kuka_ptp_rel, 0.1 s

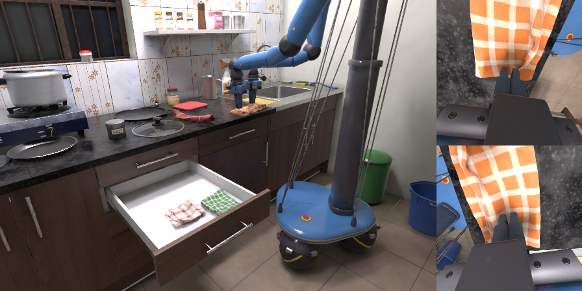R joints -7 -3 91 4 -86 -51, 417 -159 847, 2 8 -100, 84 -54 -2, 6. L joints -30 22 59 5 -82 -93, 478 -34 846, -6 -5 -100, -85 53 2, 5. Torso joints 818. Base. Camera 267 1377 1182, 22 -90 -37, -97 -22 -4

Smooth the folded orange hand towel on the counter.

R: PTP_REL {A1 -0.19, A2 0.76, A3 -1.50, A4 -0.03, A5 0.50, A6 0.30}
R: GRIP(7.8)
L: PTP_REL {A1 -0.45, A2 0.72, A3 -2.01, A4 -0.91, A5 1.14, A6 0.62}
L: GRIP(7.7)
